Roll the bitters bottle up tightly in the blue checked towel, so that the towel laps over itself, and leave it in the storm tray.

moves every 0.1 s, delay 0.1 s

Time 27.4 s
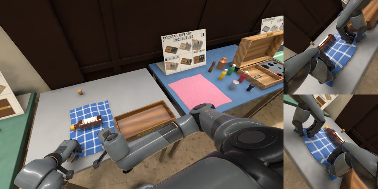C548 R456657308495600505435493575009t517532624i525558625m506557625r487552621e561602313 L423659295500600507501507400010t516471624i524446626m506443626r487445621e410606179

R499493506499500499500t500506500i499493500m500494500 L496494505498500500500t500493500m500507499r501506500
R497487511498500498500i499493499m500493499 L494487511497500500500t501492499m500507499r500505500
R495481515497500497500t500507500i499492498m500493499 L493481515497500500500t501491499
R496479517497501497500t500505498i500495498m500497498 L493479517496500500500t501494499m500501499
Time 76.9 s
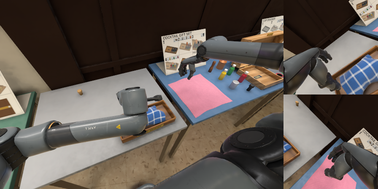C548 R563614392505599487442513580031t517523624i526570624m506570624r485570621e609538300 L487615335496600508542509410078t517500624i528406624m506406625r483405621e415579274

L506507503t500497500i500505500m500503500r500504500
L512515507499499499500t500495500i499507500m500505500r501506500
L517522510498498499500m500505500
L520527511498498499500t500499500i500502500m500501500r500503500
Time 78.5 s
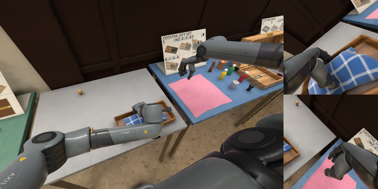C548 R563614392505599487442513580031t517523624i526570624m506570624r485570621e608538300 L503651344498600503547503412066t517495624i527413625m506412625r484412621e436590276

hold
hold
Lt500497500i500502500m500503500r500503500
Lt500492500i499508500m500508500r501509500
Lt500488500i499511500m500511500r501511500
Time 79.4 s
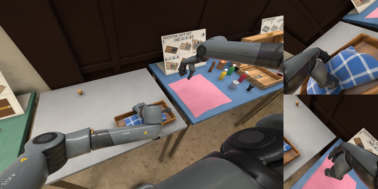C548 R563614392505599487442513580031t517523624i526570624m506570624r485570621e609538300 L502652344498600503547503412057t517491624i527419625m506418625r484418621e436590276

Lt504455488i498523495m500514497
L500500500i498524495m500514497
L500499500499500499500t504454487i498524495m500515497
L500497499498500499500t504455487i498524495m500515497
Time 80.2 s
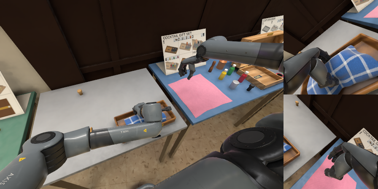C548 R563614392505599487442513580031t517523624i526570624m506570624r485570621e608538300 L503650342501600498547498412054t517490624i527420625m506419625r484419621e436590276

L504498491493503497500t502468494i499517498m500512498
L504497491494503497500t502470495i499516498r500503500
L504498493495502497500t502471495m500511498
L503500494496502498500
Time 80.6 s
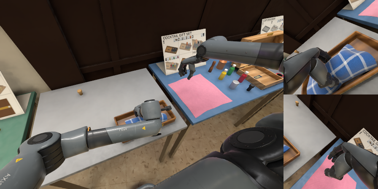C548 R563614392505599487442513580031t517523624i526570624m506570624r485570621e609538300 L505650339505599489543488411055t517490624i527419625m506419625r484419621e434590275

L502502495497501499500t502466493i499518497m500513498r500504500
L500502497t503462491i498521496m500514497
L500501499t503460490i498523496m500515497r500505499
Lt503459490
hold
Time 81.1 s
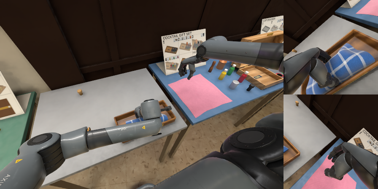C548 R563614392505599487442513580031t517523624i526570624m506570624r485570621e609538300 L506651337506599486542484411054t517490624i527420625m506419625r484419621e434590275

Lt503460490i498522496
L500501499t503461491i498521496m500514497
Lt502471495i499515498m500509498r500502500
L499500500t501489500i500502500m500500499r500497500
L499497501t500502500i501494500m500494500r499494500
L499495502t500504500i501493500m500494500r499494500
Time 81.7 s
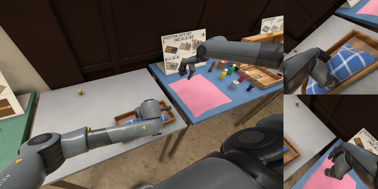C548 R563614392505599487442513580031t517523624i526570624m506570624r485570621e609538300 L506651337507599486542484411057t517491624i527418625m506417625r484417621e434590275

L499490501m500495500r500495500
L499484500t500503500m500498500r500498500
L499477500t500501500
L499472499i500501500m500501500r500501500e495490505
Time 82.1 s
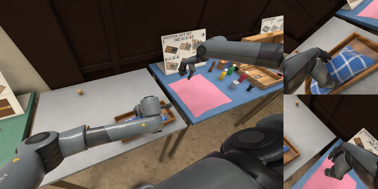C548 R563614392505599487442513580031t517523624i526570624m506570624r485570621e609538300 L505645338507599486542484411067t516495624i527412625m506411625r484412621e433589276

L496471497500501500500t500499500e492489505
L491470495
L484468492e482490500
L479466490e475479502
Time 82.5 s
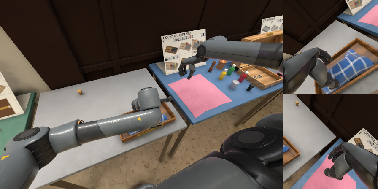C548 R563614392505599487442513580031t517523624i526570624m506570624r485570621e608538300 L502632336507599486541485410065t517494624i527413625m506412625r484412621e429585277

L477466488e473478501
L477467488e476484497
L480471490
L484478492
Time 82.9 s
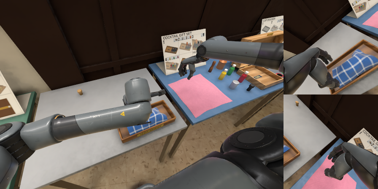C548 R563614392505599487442513580031t517523624i526570624m506570624r485570621e609538300 L493618331507599486541485410065t517494624i527413625m506412625r484412621e419578276

L491488495
hold
hold
hold
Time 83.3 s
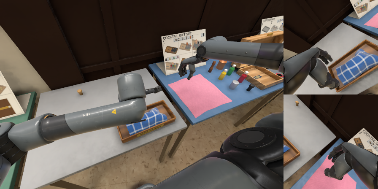C548 R563614392505599487442513580031t517523624i526570624m506570624r485570621e609538300 L490614330507599486541484410065t517494624i527413625m506412625r484412621e415577275

hold
hold
hold
hold
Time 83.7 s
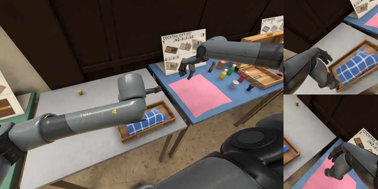C548 R563614392505599487442513580031t517523624i526570624m506570624r485570621e609538300 L490614330507599486541484410065t517494624i527413625m506412625r484412621e415577275

hold
hold
hold
hold
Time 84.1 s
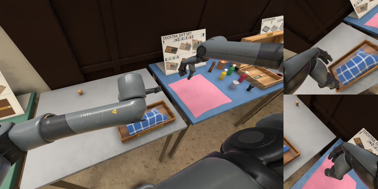C548 R563614392505599487442513580031t517523624i526570624m506570624r485570621e609538300 L490614330507599486541484410065t517494624i527413625m506412625r484412621e415577275

done
